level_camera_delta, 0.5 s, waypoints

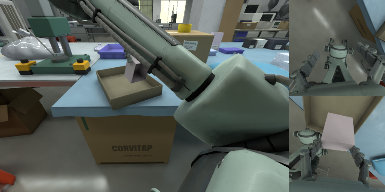R -21 153 522, 16 95 -28, 80 4 60, 89. L -333 67 152, 0 100 0, 42 0 91, 116. Camera 338, 0 56 83, 100 0 0

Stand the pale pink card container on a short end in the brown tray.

R461535479479512476491 L500500500
